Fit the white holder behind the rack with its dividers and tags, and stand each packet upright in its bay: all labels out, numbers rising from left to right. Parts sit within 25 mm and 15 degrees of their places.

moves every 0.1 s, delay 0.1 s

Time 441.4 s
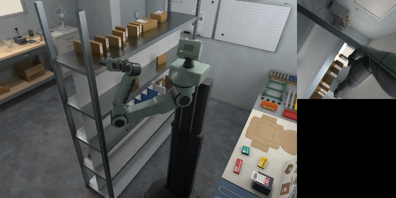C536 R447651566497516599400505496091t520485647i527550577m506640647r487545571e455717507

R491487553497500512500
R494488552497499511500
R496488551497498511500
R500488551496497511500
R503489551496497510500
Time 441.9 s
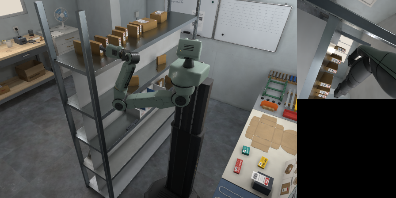C536 R442644594493521598401483497091t520485647i527550577m506640647r487545571e455715546

R505490549496495509500
R505490548496494509500
R504490548496493509500
R502490551496492508500
R500490552497492508500
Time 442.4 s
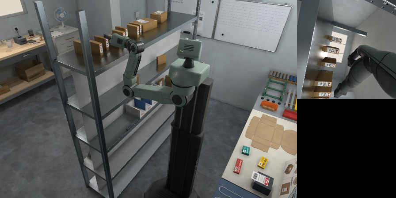C536 R444638621482526595406466492091t520485647i527550577m506640647r487545571e471713581

R498492543497494507500
R496495529498496505500
R496497513
hold
hold
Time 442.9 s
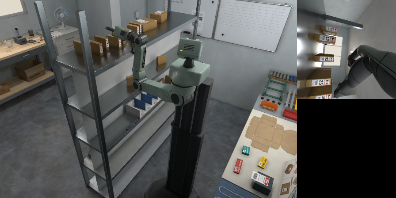C536 R442634641471529591411457486091t520485647i527550577m506640647r487545571e486712597

R500501500500499500500
hold
hold
hold
hold
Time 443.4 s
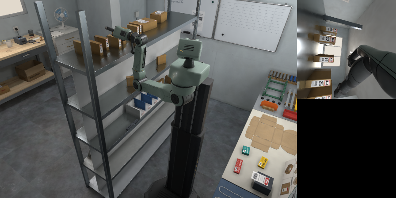C536 R442634641470528591411456485091t520485647i527550577m506640647r487545571e486713597

R490497503494502499500
R480494509486504499500
R475490511482505499500
R473488511480506498500
R473487511480506498500
